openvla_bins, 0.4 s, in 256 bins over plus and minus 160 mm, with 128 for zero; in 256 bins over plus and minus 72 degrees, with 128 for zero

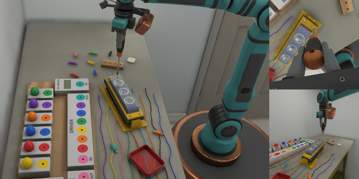R -54 -182 1334, -10 75 66, 29 -61 74, 30. Camera 971, 10 -75 -65

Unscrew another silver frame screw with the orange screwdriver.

127 128 128 119 191 183 49
